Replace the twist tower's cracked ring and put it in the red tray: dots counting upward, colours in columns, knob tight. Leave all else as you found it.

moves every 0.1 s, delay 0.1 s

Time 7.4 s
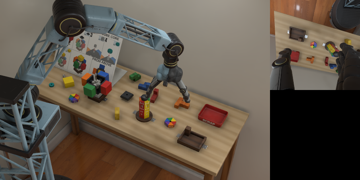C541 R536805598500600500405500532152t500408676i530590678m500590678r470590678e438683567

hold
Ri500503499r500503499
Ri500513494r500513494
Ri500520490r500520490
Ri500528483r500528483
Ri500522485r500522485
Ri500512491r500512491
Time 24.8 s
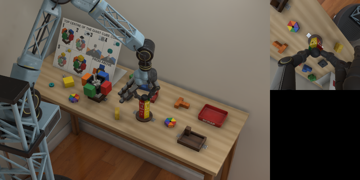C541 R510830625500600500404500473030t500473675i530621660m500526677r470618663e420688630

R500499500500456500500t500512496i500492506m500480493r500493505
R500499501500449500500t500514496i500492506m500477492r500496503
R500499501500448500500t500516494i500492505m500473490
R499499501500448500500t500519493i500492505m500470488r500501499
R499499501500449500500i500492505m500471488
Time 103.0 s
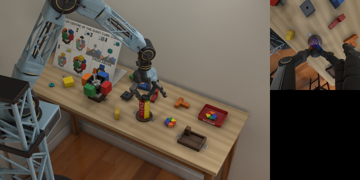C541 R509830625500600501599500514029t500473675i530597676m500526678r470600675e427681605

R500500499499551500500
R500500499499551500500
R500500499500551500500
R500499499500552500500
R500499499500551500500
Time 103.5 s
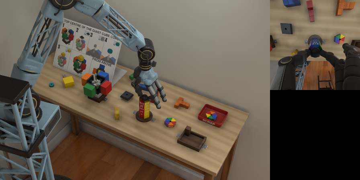C541 R510830625500600500573500431029t500473675i530597676m500526678r470600675e424683614

R499500499500551501500
R499500499500551500500
R499500499500552500500
R499499499500553500500
R499500499500553501500e494508521
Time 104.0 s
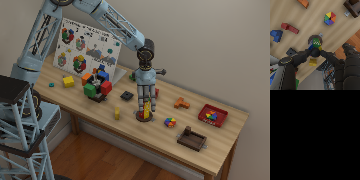C541 R510830625500600501491501400029t500473675i530597676m500526678r470600675e421686624

R499500500500553501500
R499500500499551501500
R499499500499540500500
R499500500500528500500
R499500500500528500500
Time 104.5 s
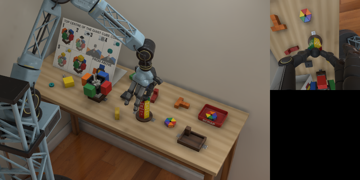C541 R510830624500600500425500434028t500474675i530597676m500526678r470600675e419690634

R499500501500534501500
R499500502500536501500
R500500500500532500500
R500501500500520500500
hold
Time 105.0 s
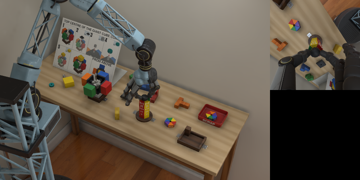C541 R510830624500600500402501479027t500475675i530597676m500525678r470600675e416694641

R500501502
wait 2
Rt500506498m500488496
Rt500499500m500499500
Rm500501500
Rt500499500
Rt500499500m500500499
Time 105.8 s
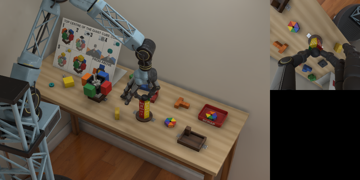C541 R510830624500600500402500481030t500474675i530597676m500528678r470600675e416694642

R500498501500500500500t500499500
R500486501t500494500i500502499m500504500r500502499
R499472500t500489501i500514492m500508500r500513492
R496461498t500487501i500520487m500511500r500514491
R493458497t500486501i500519487m500512500r500513491
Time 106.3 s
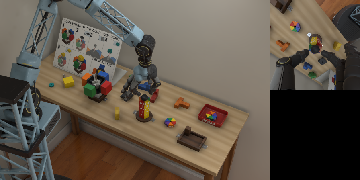C541 R509820624501600500402501481047t500465675i530609669m500535678r470609669e412690639

R486459496t500487500i500513490m500511500r500512491
R480462493t500487500i500509493m500511500r500511491
R477470491t500488500i500506495m500511500
R480479492r500505496
R487490496
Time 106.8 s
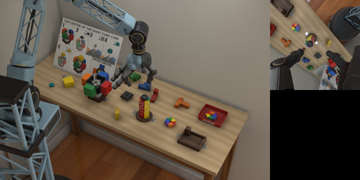C541 R500803621501600501402501481080t500448676i530624658m500551678r470623658e398680629

Rr500501499
hold
hold
hold
hold
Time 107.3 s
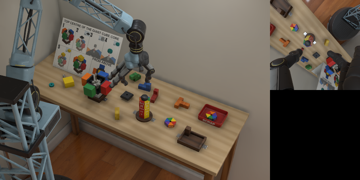C541 R499802621500600500402500481083t500446676i530624657m500552678r470624657e397679628

hold
hold
hold
hold
hold
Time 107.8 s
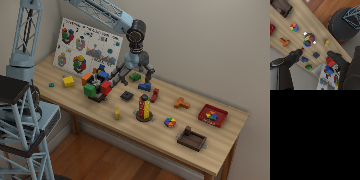C541 R499803621500600500402500481083t500446676i530624657m500552678r470624657e397679628

hold
hold
hold
hold
hold
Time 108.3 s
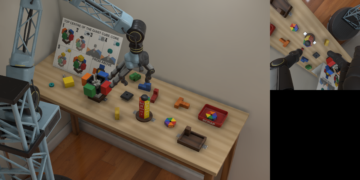C541 R499803621500600500402500481083t500446676i530624657m500552678r470624657e397679628

done
